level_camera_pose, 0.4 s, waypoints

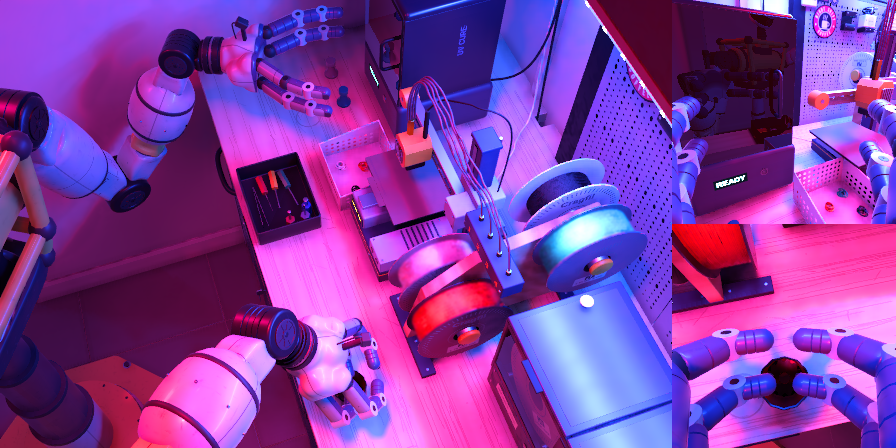R 17 1543 573, 50 87 6, 13 0 -99, 20, tips 29 -23 210, 29 22 210, -29 23 210, -29 -23 211. L -55 1374 1251, 99 -3 -12, -12 0 -99, 202, tips 29 117 235, 29 -117 235, -29 -117 235, -29 117 235. Camera 1622, -2 86 52, 100 3 0
R504886393550587506513500401020t500500500i500500500m500500500r500500500 L486844563599497488488500401202t500500500i500500500m500500500r500500500

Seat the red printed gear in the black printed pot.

R504873393t500501500
